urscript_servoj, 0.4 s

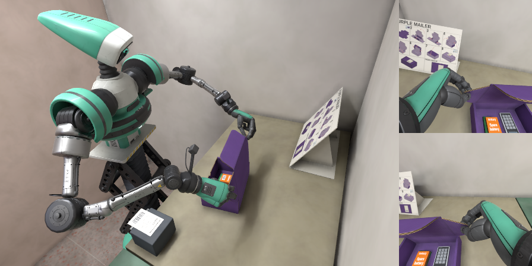R joints 11 47 -20 117 39 -49 71, 504 -158 181, 22 66 -72, 95 -31 1, 0, tips 13 41 123, 22 51 125, 4 54 125, -10 41 57, -22 42 51. L joints 40 66 -54 114 47 -33 83, 513 165 185, 17 -67 -72, -97 -24 -1, 0, tips 15 -41 124, 24 -51 124, 6 -54 126, -10 -42 57, -22 -42 52. Torso joints 384. Base. Camera 646 -701 792, -32 77 -55, 94 32 -10
servoj([0.1984, 0.8266, -0.3576, 2.0502, 0.6742, -0.8523, 1.2354]) # right
rq_move(255) # right
set_thumb([0.013, 0.041, 0.123]) # right
set_index([0.022, 0.051, 0.125]) # right
set_middle([0.004, 0.054, 0.125]) # right
set_ring([-0.010, 0.041, 0.057]) # right
set_little([-0.022, 0.042, 0.051]) # right
servoj([0.6897, 1.1546, -0.9497, 1.9810, 0.8250, -0.5753, 1.4418]) # left
rq_move(255) # left
set_thumb([0.015, -0.041, 0.124]) # left
set_index([0.024, -0.051, 0.124]) # left
set_middle([0.006, -0.054, 0.126]) # left
set_ring([-0.010, -0.042, 0.057]) # left
set_little([-0.022, -0.042, 0.052]) # left
set_torso([0.384])
set_base([0.000, 0.000, 0.0000])

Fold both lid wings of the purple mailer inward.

servoj([0.0801, 0.6342, -0.3466, 2.2051, 0.1608, -1.1079, 1.5971]) # right
rq_move(254) # right
set_thumb([0.020, 0.074, 0.105]) # right
set_index([0.019, 0.034, 0.117]) # right
set_middle([0.005, 0.037, 0.114]) # right
set_ring([-0.010, 0.042, 0.057]) # right
set_little([-0.021, 0.041, 0.052]) # right
servoj([0.5089, 1.0636, -0.8386, 2.1718, 0.2839, -0.9473, 1.9979]) # left
set_thumb([0.021, -0.076, 0.104]) # left
set_index([0.019, -0.036, 0.116]) # left
set_middle([0.005, -0.035, 0.114]) # left
set_ring([-0.011, -0.042, 0.057]) # left
set_little([-0.022, -0.042, 0.051]) # left
set_base([0.000, 0.000, -0.0002])
